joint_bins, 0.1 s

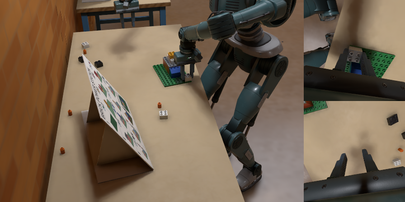R joints 105 82 -104 116 -88 90 -37, 372 -380 171, 0 0 -100, 95 -32 0, 39. L joints 93 6 -119 112 -98 61 -1, 299 -16 28, -1 -1 -100, 95 -32 -1, 30. Torso joints 334. Base. Camera 1271 1176 977, -45 -69 -58, -82 57 -4

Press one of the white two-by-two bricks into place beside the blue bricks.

128 128 128 128 128 128 128 91 127 128 128 127 127 128 128 52 128 128 128 128
